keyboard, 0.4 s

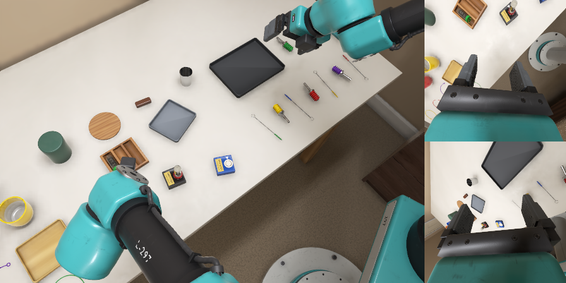R 215 624 592, -40 87 31, 91 41 1, 94. L -127 664 173, 6 88 47, 92 13 -37, 64. Camera 872, 5 90 44, 100 -5 0

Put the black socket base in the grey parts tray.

R> k18 e38 j14 L> d11 f44 w36 i3 e12 l8
